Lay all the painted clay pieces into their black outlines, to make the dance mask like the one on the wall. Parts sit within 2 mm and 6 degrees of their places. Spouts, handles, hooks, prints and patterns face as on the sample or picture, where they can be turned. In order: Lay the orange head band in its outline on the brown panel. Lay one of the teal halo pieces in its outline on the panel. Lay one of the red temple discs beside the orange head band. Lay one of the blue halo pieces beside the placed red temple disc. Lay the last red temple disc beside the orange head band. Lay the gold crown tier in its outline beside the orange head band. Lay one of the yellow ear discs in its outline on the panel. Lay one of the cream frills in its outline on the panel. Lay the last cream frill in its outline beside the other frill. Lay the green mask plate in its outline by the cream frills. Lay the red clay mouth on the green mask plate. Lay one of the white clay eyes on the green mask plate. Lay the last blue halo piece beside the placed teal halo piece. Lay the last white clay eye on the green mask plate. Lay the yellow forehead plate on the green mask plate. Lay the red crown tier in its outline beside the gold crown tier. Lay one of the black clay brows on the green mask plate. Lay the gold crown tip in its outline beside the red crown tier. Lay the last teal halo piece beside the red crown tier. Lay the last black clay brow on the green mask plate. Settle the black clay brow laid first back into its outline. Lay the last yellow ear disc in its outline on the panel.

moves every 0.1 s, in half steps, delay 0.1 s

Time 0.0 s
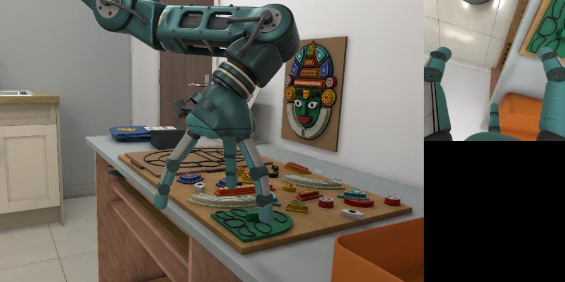C511 R503549381500600500597500525148t500416653i573542653m427542653e463479415

hold
B501500496
B503500487
B507500474
B511500460
R501502497 B514499448
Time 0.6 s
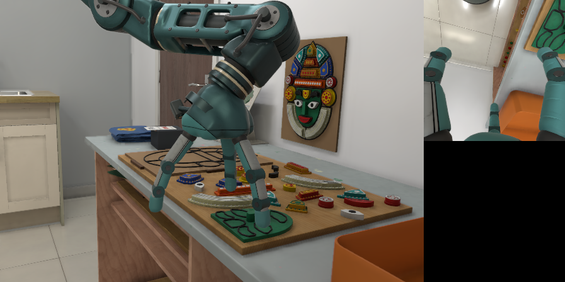C511 R501549373500600500598500519148t500416653i573542653m427542653e464479411

B516499438
B518499431
R499500498 B520499427
R497498499 B520499423
B520498422
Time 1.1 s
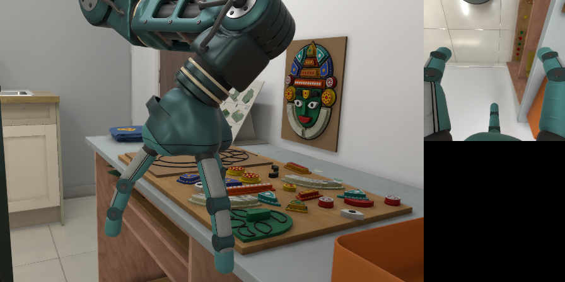C511 R490549347500600500600500494148t500416653i573542653m427542653e463478393

B520498423
B520499428
B518499435
B515499442
R501500502 B512499452
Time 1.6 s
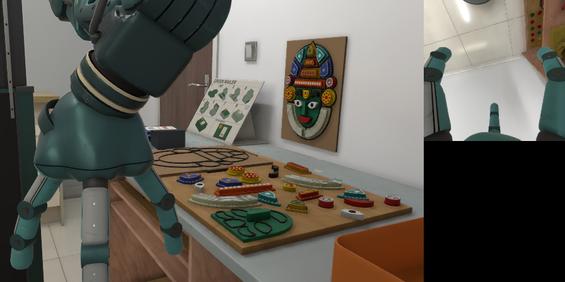C511 R472549324500600500595500468148t500416653i573542653m427542653e457479376

B509499465
B506500478
B503500492
R503500501 B502500505
B505500519
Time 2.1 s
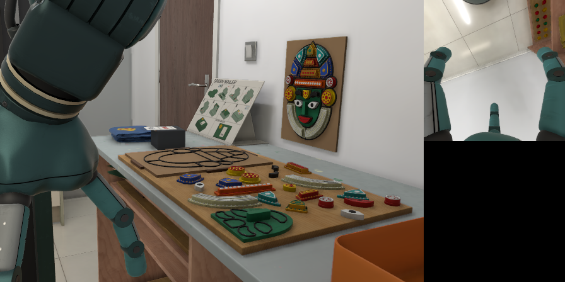C511 R466549319500600500592500462148t500416653i573542653m427542653e455478371

B509500533
R505500502 B513500546
B516500557
B518501566
B520501573
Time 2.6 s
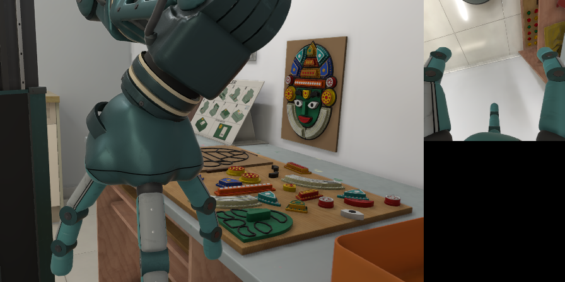C511 R493549329500600500598500478148t500416653i573542653m427542653e473479378

R501498502 B521501577
B522501579
R501500502 B522501580
B521501577
B520501572
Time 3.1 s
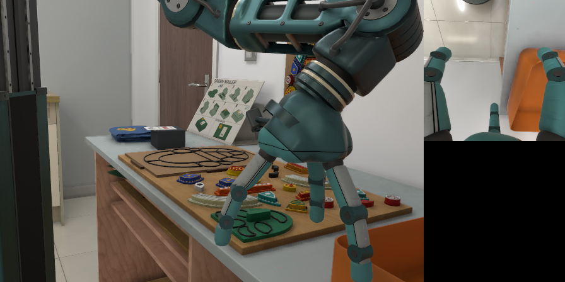C511 R532549354500600500600500506148t500416653i573542653m427542653e499479396

B518501564
B515501554
R497498499 B511501542
R497498497 B508500528
B504500514
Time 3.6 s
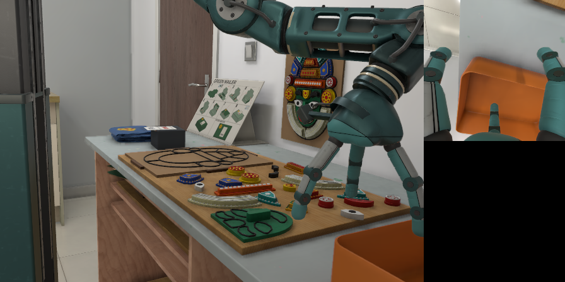C511 R552549376500600500597500524148t500416653i573542653m427542653e512479411

R496500495
hold
hold
hold
hold
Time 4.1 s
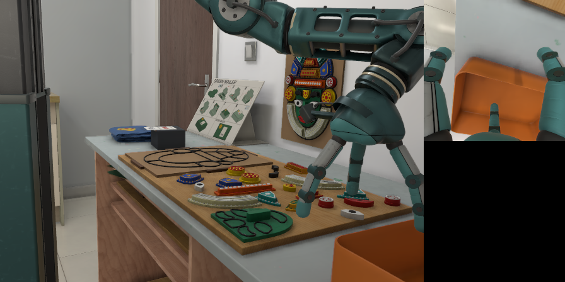C511 R552549376500600500597500525148t500416653i573542653m427542653e512479411

hold
hold
hold
hold
hold
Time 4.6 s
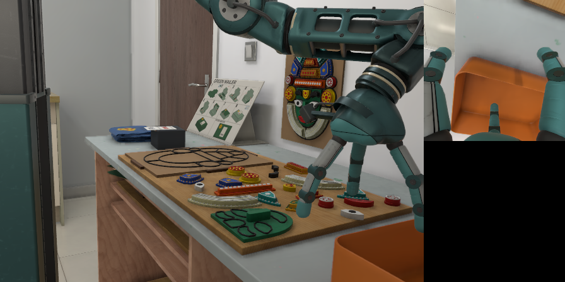C511 R552549376500600500597500524148t500416653i573542653m427542653e512479411

hold
hold
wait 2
R503500501
R511500506498494496500t500506500i495497500m505497500
R524500516498488494500t500512500i490494500m510494500
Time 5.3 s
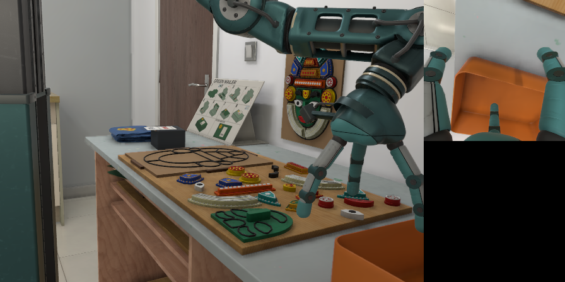C511 R553549376501600500597499526148t500417653i572541653m428541653e513479412

R536500543498478494500i490494500m510494500
R547498573499470494500t500509500i491495500m509495500
R552500600499460492500t500506500i491495500m509495500
R554500614498454490500t500505500i491495500m509495500
R548500621498452490500t500505500i491495500m509495500
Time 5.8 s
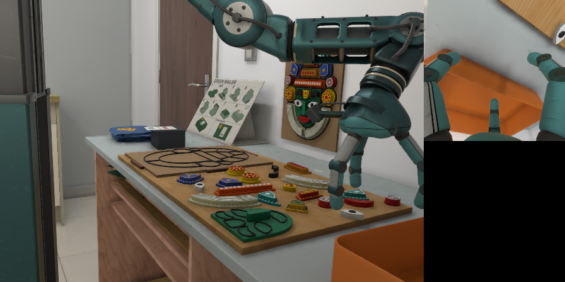C511 R566549396508600499584494553115t500432653i556532653m444533653e513485425

R539500625498450490500t500507500i491495500m509495500
R526502626499450492500t500508500i490495500m510494500
R515506629499450492500t500508500i490494500m510494500
R499508629499450494500t500508500i490494500m510494500
R484512629498450494500t500508500i490494495m510494495
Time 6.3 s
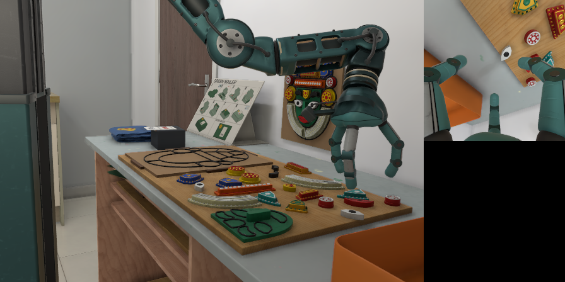C511 R572550430514599503551490585087t500443653i543525653m457525653e506493444

R469514625498448496500t500508500i490494490m510494490
R452520617499448498500t500508500i490494486m510494486
R435524607498450501500t500511496i490494488m510494488
R421530595496452502500t500512491i490494493m510494493
R408534579495452504500t500512488i497498497m503498497
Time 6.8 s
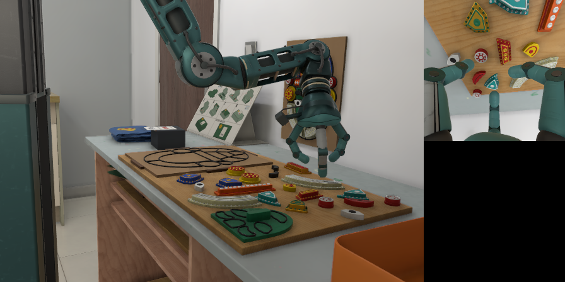C511 R558556460513599506508493599052t500458649i526515638m474515638e489504455

R394538563494454507500t500512487i498499499m503498499
R389540541493458509500t500510491i498499499m502499499
R390540524491462510500t500508496
R403534507491468510500t500501503m502499499
R421526499493476509500t500496504i495497498m505497498
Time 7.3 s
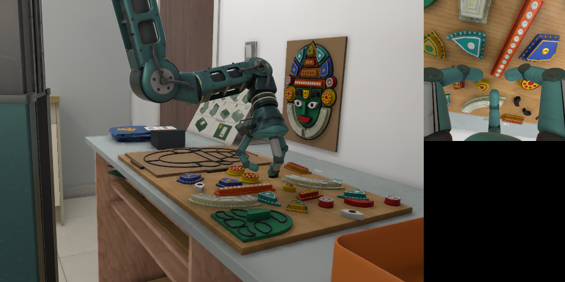C511 R532565470505600503474499596037t500472637i523513636m477513636e470510453

R447518494497484508500t500498499i499499500m501500500
R470512496498490505500t500504497
R486506497
hold
hold
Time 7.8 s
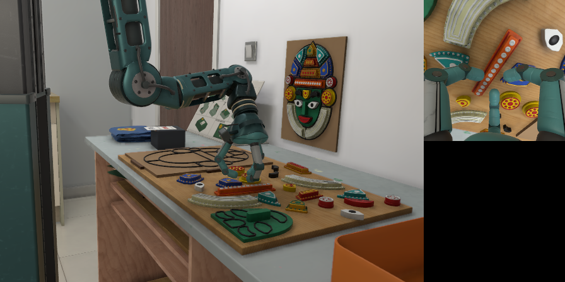C511 R522568469500600500463500593034t500474637i522513636m478513636e460512449

hold
R503514501
R503528501
R501530502
R501526502t500502500i498499500m502499500
R500518500t500508500i496498500m504498500
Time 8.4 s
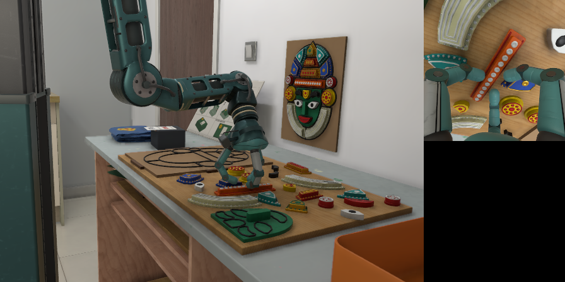C511 R522573469500600500463500593034t500474637i522513636m478513636e461512449

R500512500t500504500
Rt500504500i496498500m504498500
Rt500498500i496498500m504498500
Ri501500500m504498500
Rt500500499i499499499m501499499
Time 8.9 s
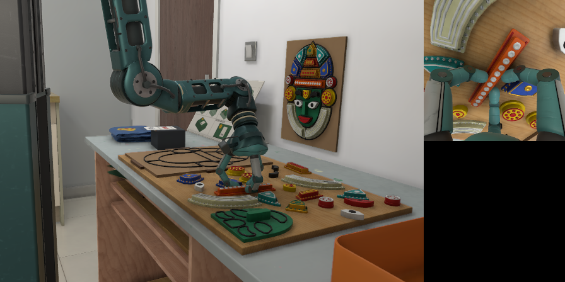C511 R522575469500600500463500593024t500479637i517510637m483510637e461512449

Rt500503498i497498497m503498497
Rt500505497i494496496m504497496
Rt500504498
Rt500504499i495497498m505497498
hold
Rt500504498m504498498
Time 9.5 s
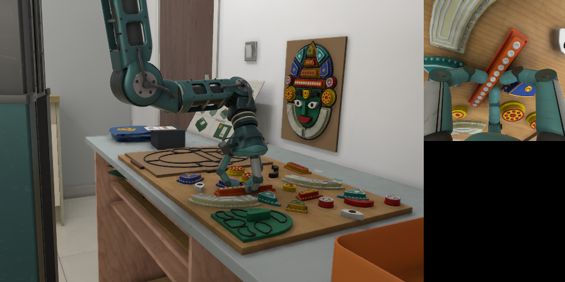C511 R522575469500600500463500593020t500479636i515509635m485509635e461512449

hold
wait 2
R500492500
R500482500
R498466505500496500500
R496456515500490500500
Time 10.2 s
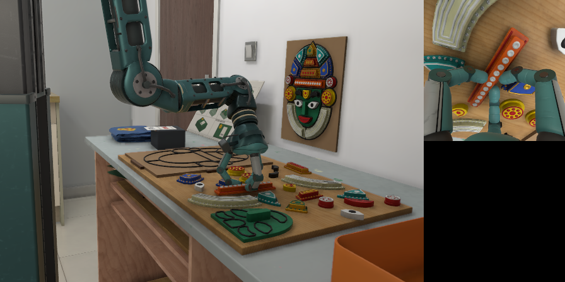C511 R522573469500600500463500593020t500479636i515509635m485509635e460512449

R488458542500472500500
R480468570500452500500
R472482597500434500500
R468492612500424500500
R466498622500422500500
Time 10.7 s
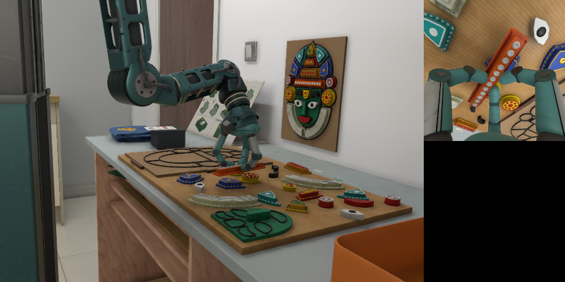C511 R517565486500600500430500572020t500479636i515509635m485509635e459512452

R465500626501422502500t500505498m503497498
R464500627501422502500m502497498
R464500627503424501500
R463500630503428501500m502497499
R463500630503430501500m502497498
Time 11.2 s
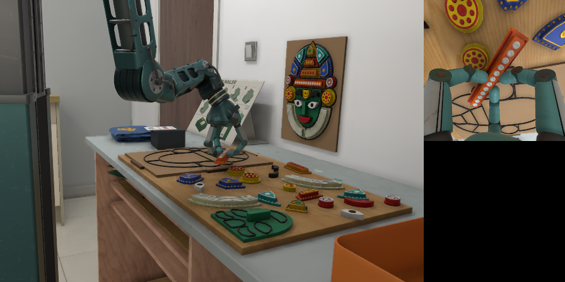C511 R508565519500600499400500509020t500480636i515509635m485509635e461510464

R464500629503434501500m502497498
R466504622503440501500m502497498
R471512600503452501500m502497498
R479518572502466499500m502497498
R490520542502480499500m502497498
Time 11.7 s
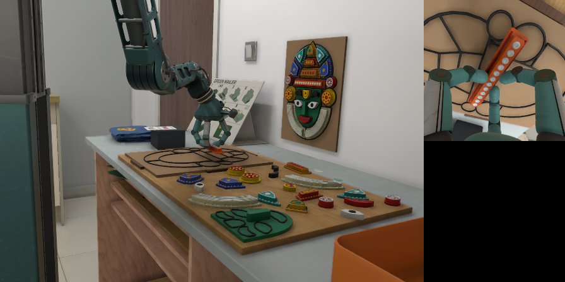C511 R499566549500600499409500458020t500480636i515509635m485509635e463504480

R495516519m502497498
R500510504503498501500m502497498
Rm502497498
Rm502497498
Rm502497498
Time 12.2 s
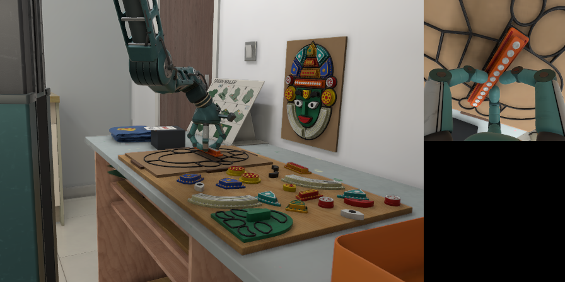C511 R498569553500600500412500452020t500480636i515509635m485509635e464503482

R500500500m502497498
R498506501501500502500m502497498
R496514502499500503500m502497498
R498516501m502497498
R498512501m502496498
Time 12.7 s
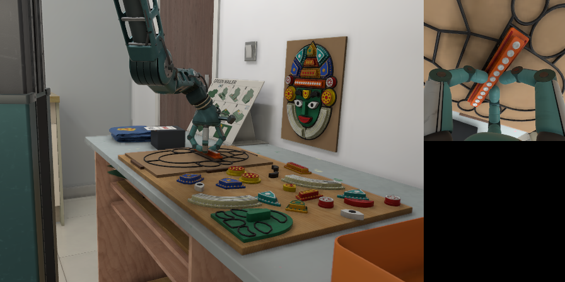C511 R497572553499600500412499452020t500480636i515509635m485509635e464502483

R500508500m502496498
R500506500m502496498
Rt500505497m502496498
Rm502496498
Rm502496498
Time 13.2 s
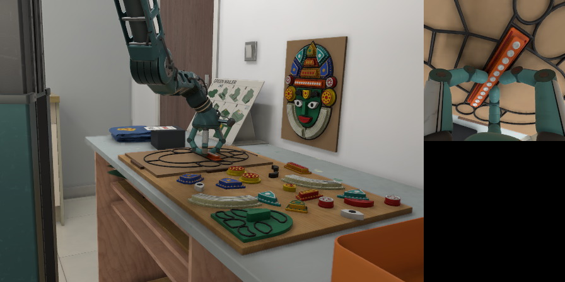C511 R497573553499600500412499452019t500480636i515509635m485509635e464502483

Ri497498498m502496499
Rt500503498i498498498m501497499
Rt500501499i499499499m500499499
Rt500499500i501500500m499500500
Rt500499500i501501500m499501500
Rt500498500i502501500m498501500
Rt500498500i502501500m497501500
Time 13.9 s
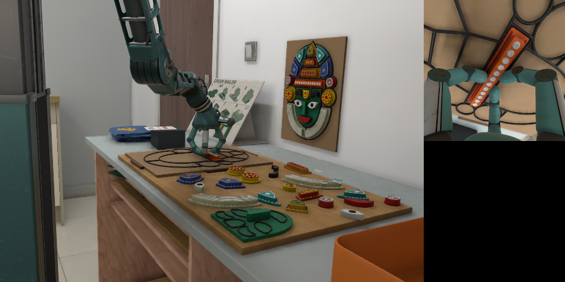C511 R497573553499600500412499452023t500477636i516509635m484509636e464502483

Rt500497500i503502500m497502500
Rt500498500i503502500m497502500
Rt500499500
Ri502501501m498501501
Ri502501501m498501501
hold
R500496500t500499500i502501500m498501500
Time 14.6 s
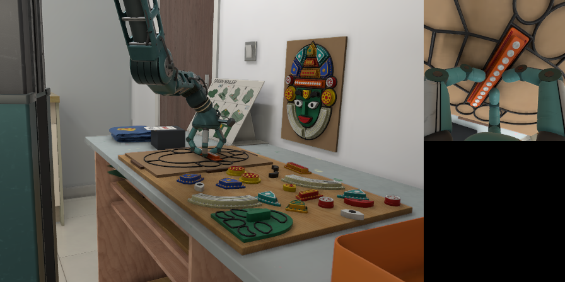C511 R497573553499600500412499452031t500475636i520512636m480512636e464502483

R500492500i502501500
R500484500
R500472500
R500460500
R500456500
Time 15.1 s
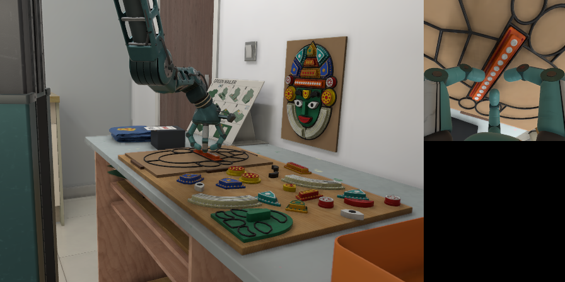C511 R497569553499600500412499453034t500474636i522513636m478513636e464503482

R500460500
R499474498
hold
R500500500
hold
Rt500500501
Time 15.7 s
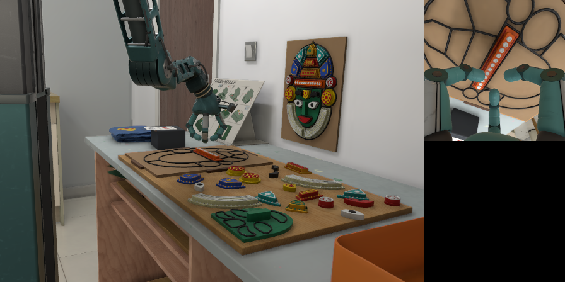C511 R497562553499600500412499452034t500474636i522513636m478513636e463503482

Rt500493506i506503506m494504506
Rt500479515i521512516m478512516
Rt500456517i535520517m465520517
Rt500453510i540523510m460523510
Ri529517502
Rt500481498i520511498m481511498
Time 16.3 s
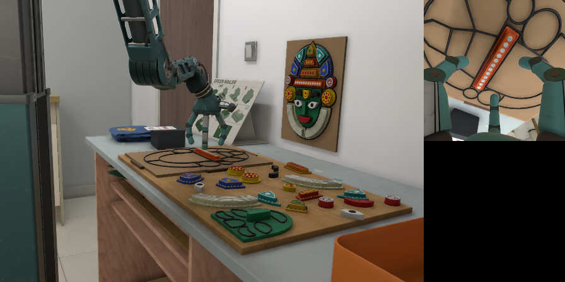C511 R497562553499600500412499452122t500428654i559534654m441534654e464503482

hold
hold
hold
R504496489t500502500i499499500m501500500
R509490474501502502500t500512500i494496500m506497500
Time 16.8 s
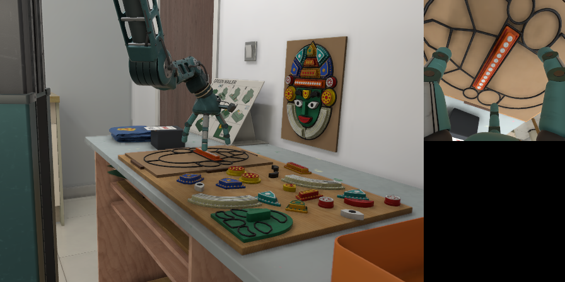C511 R497562553499600500412499452148t500416653i573542652m428542652e464503481

R518490446501504502500t500513500i489494500m510494500
R530492419500506500500t500510500i490494500m510494500
R539496394499510498500t500506500i490494500m510495500
R546498380499512498500t500505500i490494500m510494500
R547500373500516500500i490494500m510494500
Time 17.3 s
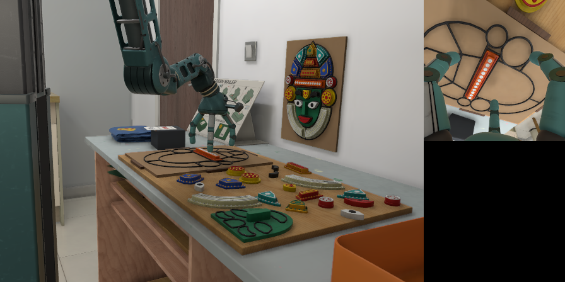C511 R504560534499600500409499458121t500431653i560534653m441534653e462510464

R547500373500518500500t500505500i490494500m510494500
R547500373497520499500t500507500i490494500m510494500
R545500373497524499500t500508500i490494500m510494500
R546502375499526498500t500508500i490494500m510494500
R546502375499528498500t500508500i490494500m510494500
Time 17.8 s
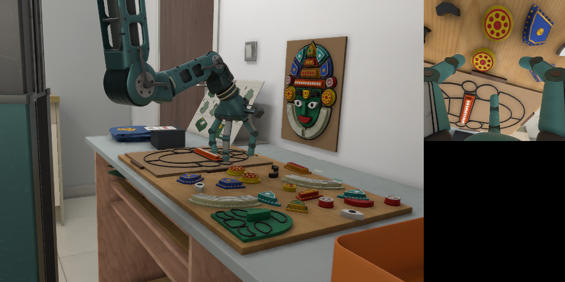C511 R517560500499600501403499475091t500440653i544526653m456526653e455513447

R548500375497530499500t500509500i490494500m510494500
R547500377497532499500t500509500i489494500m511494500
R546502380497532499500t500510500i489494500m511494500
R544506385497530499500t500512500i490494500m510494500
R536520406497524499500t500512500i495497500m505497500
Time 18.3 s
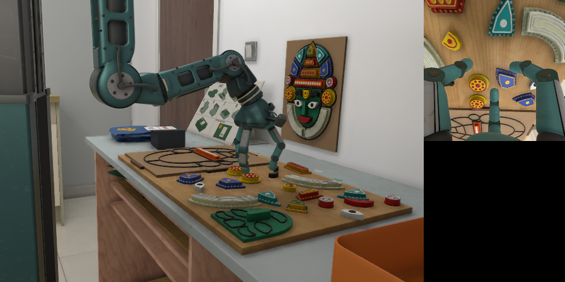C511 R529560468499600501400499503059t500454653i530517653m471517653e451513443

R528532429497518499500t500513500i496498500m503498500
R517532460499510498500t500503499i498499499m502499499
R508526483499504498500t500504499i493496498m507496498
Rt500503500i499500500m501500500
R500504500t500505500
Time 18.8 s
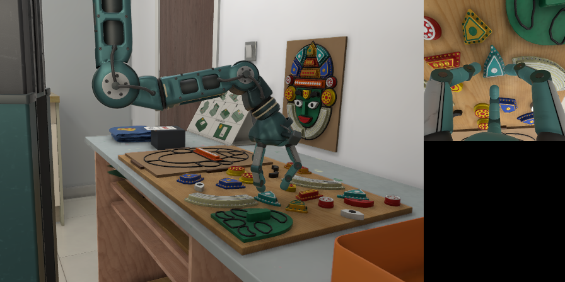C511 R534567455500600500401500514040t500466652i522513652m478513652e452513444

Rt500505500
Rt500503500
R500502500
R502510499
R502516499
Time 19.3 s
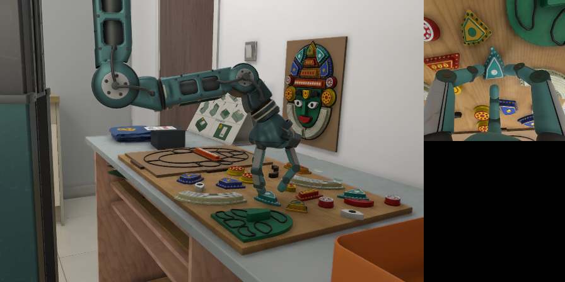C511 R534567455500600500401500514039t500472653i524514653m476514653e451513444

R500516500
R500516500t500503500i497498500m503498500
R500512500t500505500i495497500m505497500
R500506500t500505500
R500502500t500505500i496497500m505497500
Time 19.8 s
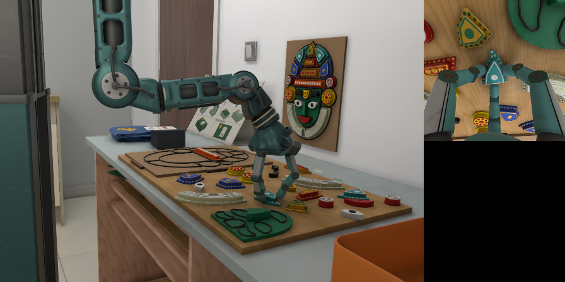C511 R534571455500600500401500514032t500476653i521512653m479512653e452513444

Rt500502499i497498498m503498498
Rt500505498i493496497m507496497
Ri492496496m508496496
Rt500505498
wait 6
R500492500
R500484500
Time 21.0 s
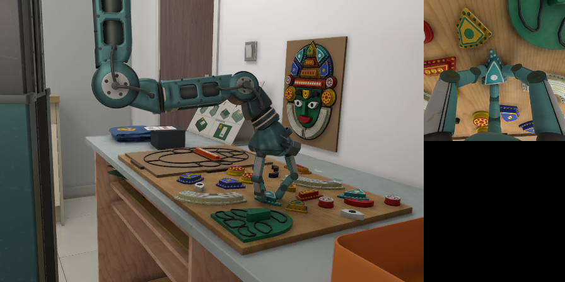C511 R534571454500600500401500514031t500477652i521512653m479512653e452513444

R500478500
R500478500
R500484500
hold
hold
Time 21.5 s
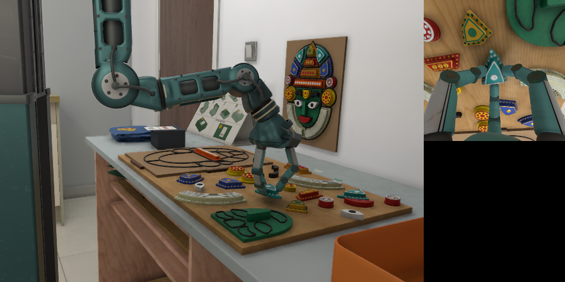C511 R534566455500600500401500514031t500477652i521512653m479512653e452513444

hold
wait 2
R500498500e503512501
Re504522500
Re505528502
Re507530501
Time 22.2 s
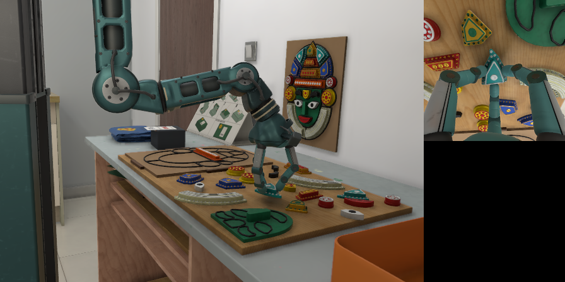C511 R534566455500600500401500514031t500477652i521512653m479512653e452516444

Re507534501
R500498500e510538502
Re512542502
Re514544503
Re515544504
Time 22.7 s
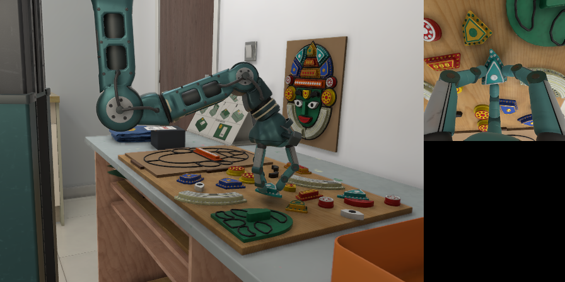C511 R534566455500600500401500514031t500477652i521512653m479512653e454527444

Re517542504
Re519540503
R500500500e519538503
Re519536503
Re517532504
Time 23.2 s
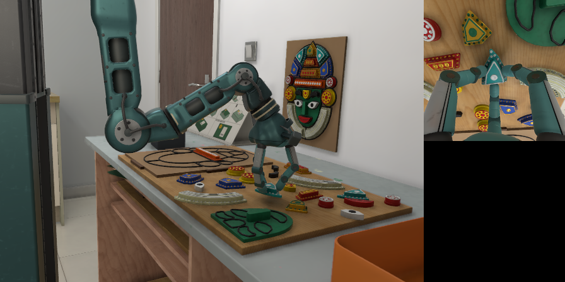C511 R534566455500600500401500514031t500477652i521512653m479512653e458537445

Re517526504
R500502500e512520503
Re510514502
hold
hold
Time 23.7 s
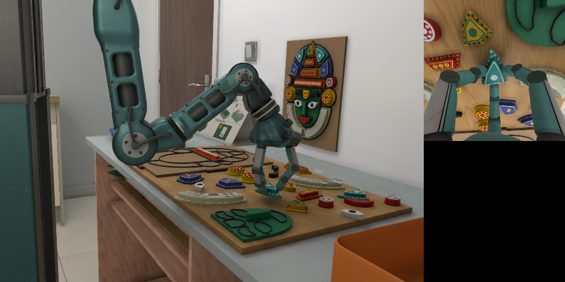C511 R534566455500600500401500514031t500477652i521512653m479512653e461542445

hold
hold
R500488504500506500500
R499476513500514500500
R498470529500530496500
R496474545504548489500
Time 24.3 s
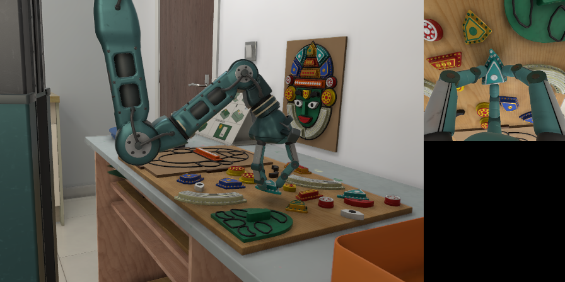C511 R534563456500600500402500521031t500477652i521512653m479512653e463542447

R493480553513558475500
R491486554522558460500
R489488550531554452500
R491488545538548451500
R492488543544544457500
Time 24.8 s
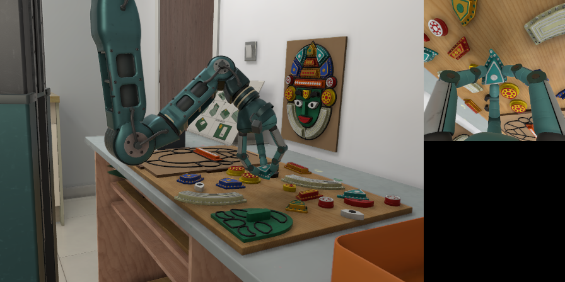C511 R532558470533594511427518566031t500477652i521512653m479512653e452543444

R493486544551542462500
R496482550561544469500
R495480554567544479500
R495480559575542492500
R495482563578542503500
